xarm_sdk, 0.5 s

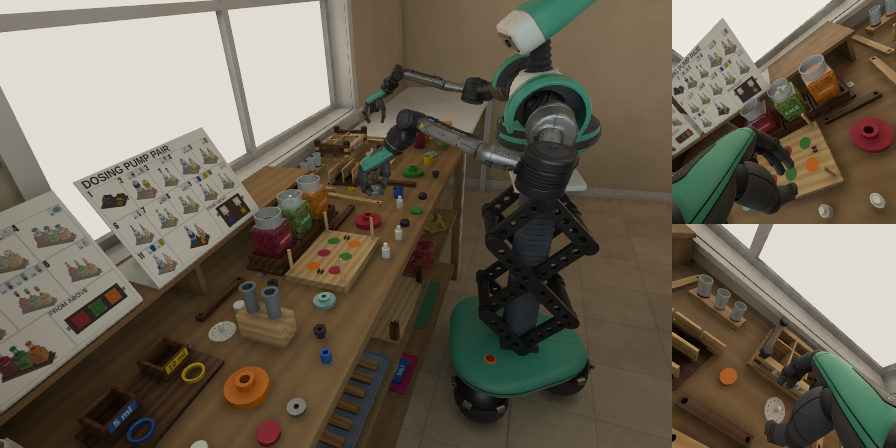R 589 -447 194, -1 0 -100, 98 -18 -1, 49, tips 15 14 124, 24 76 125, 6 80 125, -10 40 66, -21 39 60. L 457 317 205, 0 -1 -100, -100 1 0, 16, tips 15 -31 125, 24 -62 125, 6 -62 126, -10 -40 66, -21 -39 59. Base. Camera 264 1316 670, 27 -83 -48, -96 -25 -10
right.set_servo_cartesian([588.6, -447.2, 194.3, -179.6, 0.2, 79.8])
right.set_gripper_position(432)
right.move_thumb(15.2, 14.1, 124.4)
right.move_index(23.8, 75.8, 125.4)
right.move_middle(5.8, 80.1, 125.4)
right.move_ring(-9.8, 39.8, 66.1)
right.move_little(-21.3, 38.8, 59.7)
left.set_servo_cartesian([457.1, 317.3, 205.1, 179.8, -0.5, -90.4])
left.set_gripper_position(141)
left.move_thumb(14.7, -31.3, 124.9)
left.move_index(24.1, -62.1, 125.2)
left.move_middle(5.9, -62.3, 125.5)
left.move_ring(-10.0, -40.4, 66.2)
left.move_little(-21.2, -39.0, 59.4)
base.move(0.0, 0.0, 0.0)

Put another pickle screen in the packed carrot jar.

right.set_servo_cartesian([631.2, -512.0, 119.1, -180.0, 0.7, 70.5])
right.set_gripper_position(276)
right.move_thumb(15.7, 27.4, 123.4)
right.move_index(23.3, 68.3, 124.9)
right.move_middle(5.8, 68.0, 124.4)
right.move_ring(-9.9, 39.8, 65.9)
right.move_little(-21.2, 39.3, 58.7)
left.set_servo_cartesian([457.1, 317.1, 205.1, 179.8, -0.5, -90.4])
left.move_thumb(14.8, -31.5, 124.9)
left.move_index(24.1, -62.4, 125.7)
left.move_middle(5.9, -62.8, 125.6)
left.move_ring(-10.0, -40.5, 66.4)
left.move_little(-20.9, -39.0, 59.4)
base.move(0.0, -0.1, 0.0)
